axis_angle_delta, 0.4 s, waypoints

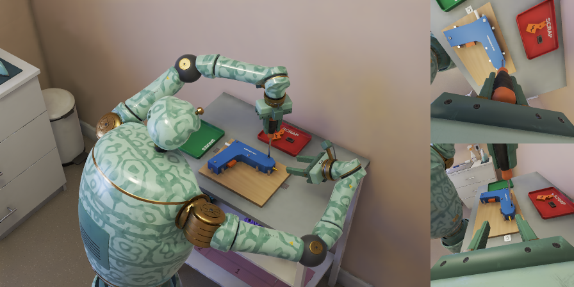R 565 -165 123, -24 88 -41, 96 27 -1, 56. L 565 -42 196, 0 0 -100, 93 -36 0, 30. Base. Camera -444 -1041 1514, 43 56 -70, 79 -61 0

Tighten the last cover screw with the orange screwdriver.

right position: 0.1 0.0 0.0
left position: -0.2 0.2 -0.5; rotation: 0.00 0.00 -1.00 55.6; gripper: 0.0
base: 0.0 0.0 0.0
